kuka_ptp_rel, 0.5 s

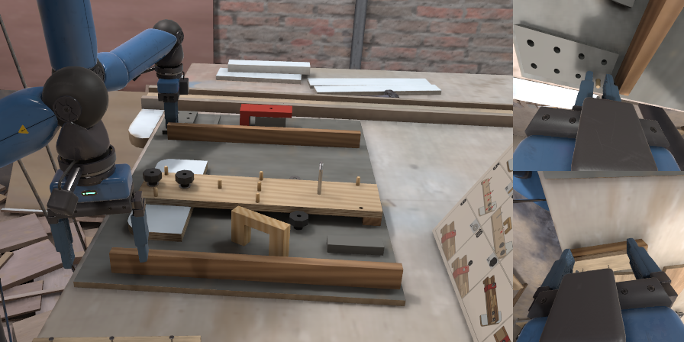R joints -13 -17 133 0 -113 -95, 320 -160 948, 6 1 -100, 95 31 6, 90. L joints 78 -3 100 0 -98 -64, 152 548 841, 0 0 -100, 23 -97 0, 20. Torso joints 758. Base. Camera 654 -749 1411, -19 87 -46, 98 22 2

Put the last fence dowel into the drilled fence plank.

L: PTP_REL {A1 0.01, A2 0.00, A3 0.08, A4 0.01, A5 -0.08, A6 -0.01}
L: GRIP(0.0)
